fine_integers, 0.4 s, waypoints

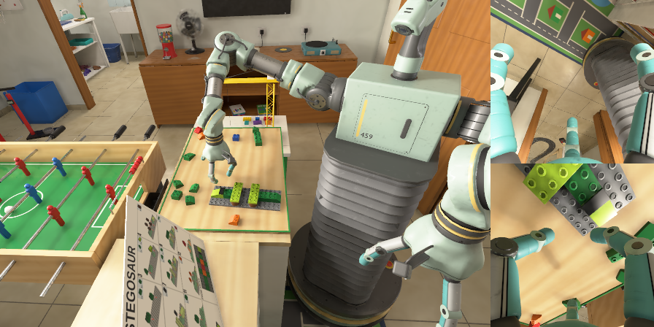R 310 -478 70, 0 0 -100, 67 -74 0, 102, tips 0 -33 147, 29 17 147, -95 55 129. L 530 137 261, 0 0 -100, 0 -100 0, 142, tips 0 82 147, 71 -41 147, -71 -41 147. Base. Camera 862 31 708, -64 -45 -62, -54 84 -5
30993,-47818,7031,-29259,-11361,-15,10230,0,-3341,14685,2929,1685,14660,-9547,5513,12855,52973,13730,26052,-31402,-15,-35,14210,0,8201,14657,7109,-4105,14653,-7108,-4103,14654,0,0,0

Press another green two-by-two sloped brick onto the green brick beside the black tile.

27237,-51119,6936,-31387,-979,65,10308,0,-3349,14688,2951,1668,14587,-9724,5667,12676,52996,13685,26048,-31398,-15,-38,14210,0,8202,14656,7109,-4105,14653,-7110,-4103,14653,-60,29,4
